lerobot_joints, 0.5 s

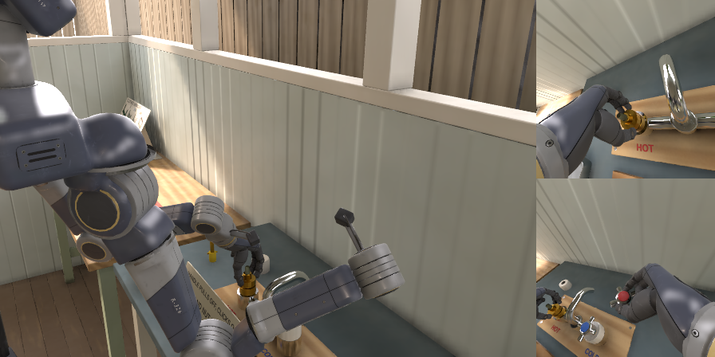R joints 53 30 -9 88 60 -97 -2, 480 -347 220, 8 71 -70, 99 -11 0, 13, tips 15 27 124, 16 64 125, 6 45 62, -10 43 55, -22 42 51. L joints -14 29 -44 85 -15 -91 66, 470 -49 94, 1 0 -100, -98 -20 -1, 35, tips 14 -21 125, 25 -71 126, 6 -70 125, -10 -43 56, -22 -42 51. Torso joints 711. Base. Camera -198 -841 740, 64 69 -35, 73 -68 0
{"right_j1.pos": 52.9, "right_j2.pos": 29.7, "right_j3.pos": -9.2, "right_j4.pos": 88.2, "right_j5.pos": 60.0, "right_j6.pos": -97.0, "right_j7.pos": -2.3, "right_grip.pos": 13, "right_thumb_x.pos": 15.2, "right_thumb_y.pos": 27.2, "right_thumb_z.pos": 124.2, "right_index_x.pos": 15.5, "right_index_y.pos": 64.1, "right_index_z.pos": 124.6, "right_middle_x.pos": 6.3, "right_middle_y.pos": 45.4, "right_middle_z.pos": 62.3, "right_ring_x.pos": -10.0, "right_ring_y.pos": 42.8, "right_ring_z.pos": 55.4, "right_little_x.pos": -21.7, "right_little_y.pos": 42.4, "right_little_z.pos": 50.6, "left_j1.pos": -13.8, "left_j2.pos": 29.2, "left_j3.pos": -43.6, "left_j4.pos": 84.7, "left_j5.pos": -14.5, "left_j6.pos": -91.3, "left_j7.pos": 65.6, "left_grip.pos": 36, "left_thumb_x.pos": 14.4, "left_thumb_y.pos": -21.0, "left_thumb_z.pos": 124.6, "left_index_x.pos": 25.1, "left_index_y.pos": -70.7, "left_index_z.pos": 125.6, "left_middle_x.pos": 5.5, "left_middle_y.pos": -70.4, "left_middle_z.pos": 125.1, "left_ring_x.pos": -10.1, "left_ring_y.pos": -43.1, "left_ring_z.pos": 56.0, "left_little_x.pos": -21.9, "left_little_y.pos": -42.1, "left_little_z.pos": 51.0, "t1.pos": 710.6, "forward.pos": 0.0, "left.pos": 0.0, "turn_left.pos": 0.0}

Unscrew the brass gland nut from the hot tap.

{"right_j1.pos": 52.9, "right_j2.pos": 29.9, "right_j3.pos": -9.2, "right_j4.pos": 88.3, "right_j5.pos": 60.1, "right_j6.pos": -97.2, "right_j7.pos": -2.0, "right_grip.pos": 0, "right_thumb_x.pos": 20.4, "right_thumb_y.pos": 65.4, "right_thumb_z.pos": 108.1, "right_index_x.pos": 23.1, "right_index_y.pos": 25.5, "right_index_z.pos": 102.8, "right_middle_x.pos": 6.3, "right_middle_y.pos": 45.5, "right_middle_z.pos": 62.4, "right_ring_x.pos": -10.3, "right_ring_y.pos": 42.3, "right_ring_z.pos": 54.9, "right_little_x.pos": -21.2, "right_little_y.pos": 42.4, "right_little_z.pos": 50.9, "left_j1.pos": 0.8, "left_j2.pos": 24.4, "left_j3.pos": -48.3, "left_j4.pos": 91.9, "left_j5.pos": 0.2, "left_j6.pos": -75.4, "left_j7.pos": 30.5, "left_grip.pos": 50, "left_thumb_x.pos": 15.6, "left_thumb_y.pos": -14.6, "left_thumb_z.pos": 124.6, "left_index_x.pos": 24.2, "left_index_y.pos": -77.7, "left_index_z.pos": 125.7, "left_middle_x.pos": 5.5, "left_middle_y.pos": -78.5, "left_middle_z.pos": 125.2, "left_ring_x.pos": -10.1, "left_ring_y.pos": -43.1, "left_ring_z.pos": 60.0, "left_little_x.pos": -20.9, "left_little_y.pos": -40.0, "left_little_z.pos": 56.0, "t1.pos": 709.2, "forward.pos": 0.1, "left.pos": -0.1, "turn_left.pos": 0.0}
